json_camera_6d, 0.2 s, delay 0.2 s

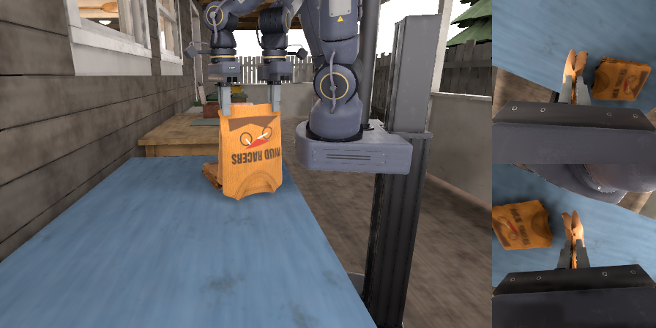R 80 -162 860, 2 96 28, 43 25 -87, 7. L -56 -141 799, 2 96 29, -43 -25 87, 6. Base. Camera 363, -2 -96 -28
{"right": {"position": [0.080, -0.162, 0.860], "rotation": [0.902, -0.137, 0.409, 0.431, 0.247, -0.868], "gripper": 0.007}, "left": {"position": [-0.056, -0.141, 0.799], "rotation": [-0.903, 0.138, -0.407, -0.430, -0.252, 0.867], "gripper": 0.006}, "base": [0.000, 0.000, 0.000]}

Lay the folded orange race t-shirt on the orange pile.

{"right": {"position": [0.085, -0.144, 0.873], "rotation": [0.902, -0.135, 0.411, 0.432, 0.239, -0.870], "gripper": 0.006}, "left": {"position": [-0.051, -0.124, 0.812], "rotation": [-0.902, 0.135, -0.409, -0.431, -0.243, 0.869], "gripper": 0.006}, "base": [0.000, 0.000, 0.000]}
